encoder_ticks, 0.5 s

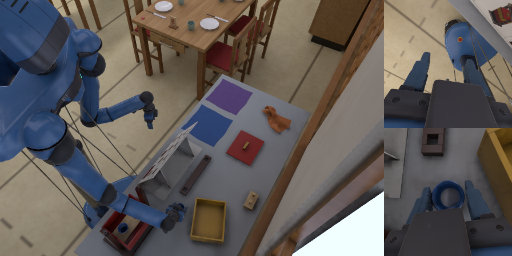R joints 13 7 63 42 -73 -100, 479 -163 38, 18 61 -77, 96 -28 0, 57. L joints 22 -24 130 0 -106 -21, 267 290 191, 0 0 -100, 1 -100 0, 60. Torso joints 844. Base. Camera 583 -676 1531, -4 58 -82, 100 7 0
2199,2131,2763,2524,1219,905,57,2296,1776,3527,2048,839,1805,60,844,0,0,2048

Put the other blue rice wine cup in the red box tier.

2198,2130,2765,2523,1218,906,47,2296,1776,3527,2048,839,1804,60,844,0,0,2048
